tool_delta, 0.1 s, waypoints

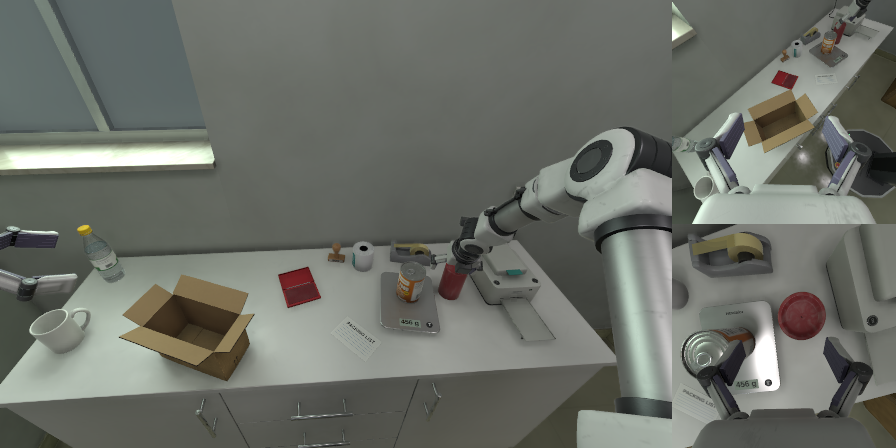R 337 621 598, 8 91 41, 98 1 -20, 96. L -401 307 312, 53 58 62, 70 12 -70, 96. Camera 764, 0 61 79, 100 0 0

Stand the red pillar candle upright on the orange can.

R509527509499501500500 L500500500500500500500
